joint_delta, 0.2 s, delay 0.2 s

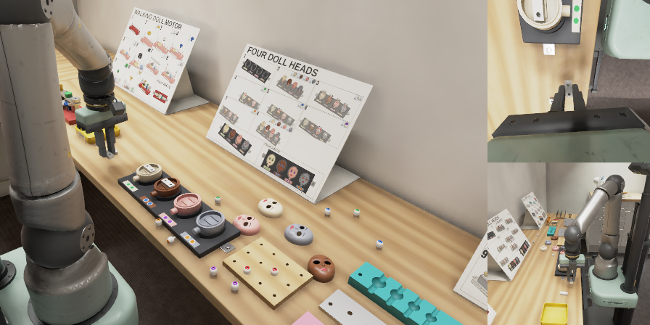R joints -38 -1 13 127 0 54 -46, 258 266 51, 0 0 -100, -99 -11 0, 14. Torso joints 325. Base. Camera -98 -594 558, 60 61 -52, 73 -68 5

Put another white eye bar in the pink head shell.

R558395427535508570386498 B500500500
